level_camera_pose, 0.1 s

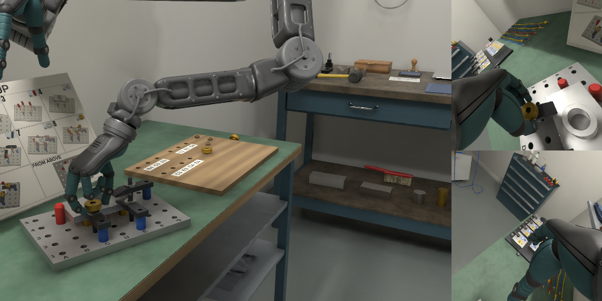R -295 101 669, 0 100 0, -22 0 -97, 96, tips 15 -12 123, 21 106 124, 4 106 125, -13 107 122. L -253 388 818, 0 100 0, 70 0 72, 36, tips 15 -21 124, 23 -73 126, 7 -73 125, -10 -40 64. Base. Camera 471, 0 32 95, 100 -1 0
R426525417500600500478500403096t500500500i500500500m500500500r500500500 L437597455500600500570500572036t500500500i500500500m500500500r500500500 B500500500

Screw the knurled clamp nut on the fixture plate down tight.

L436597455501600500529500596028t500496500i500504500m500505500r500500502
